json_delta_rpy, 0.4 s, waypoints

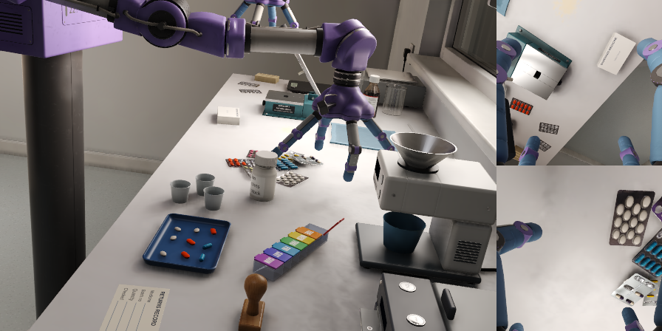R 767 -14 48, 3 -4 -100, -50 87 -5, 176, tips 0 -79 178, 146 0 158, 0 117 171, -146 0 157. L 444 406 231, 0 0 -100, 0 -100 0, 195, tips 0 110 179, 110 0 179, 0 -110 179, -110 0 179. Camera 901 -1203 478, -26 90 -36, 95 31 9

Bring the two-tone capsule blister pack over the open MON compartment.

{"right": {"position": {"x": 0.1, "y": 1.0, "z": -2.0}, "rotation": {"roll": 0.0, "pitch": -0.2, "yaw": 0.0}, "grip": 0.96, "index": {"index_x": 0.2, "index_y": 0.0, "index_z": -0.2}, "middle": {"middle_x": 0.0, "middle_y": 11.5, "middle_z": -3.2}, "ring": {"ring_x": 0.1, "ring_y": 0.1, "ring_z": 0.2}}, "left": {"position": {"x": 0.0, "y": -0.2, "z": 0.0}}}
